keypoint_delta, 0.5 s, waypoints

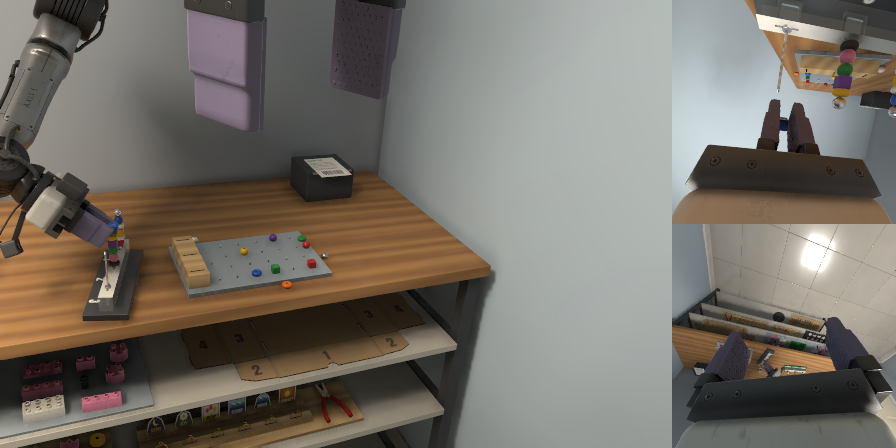R -12 82 342, 0 100 0, -62 0 -78, 94. L -330 476 905, 81 59 8, -10 0 99, 13. Base. Camera 610, 3 43 90, 100 -8 0

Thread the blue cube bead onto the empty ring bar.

R500500500 L486526480507487499507487525 B500500500
